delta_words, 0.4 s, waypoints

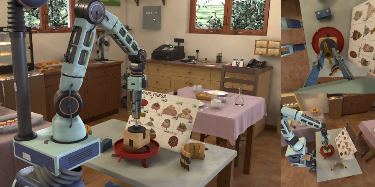R -14 435 1433, 0 100 1, 39 0 92, 31. Base. Camera 674, 0 23 97, 100 -1 0

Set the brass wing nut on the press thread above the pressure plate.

R down 11 cw 1 close 13 B500500500
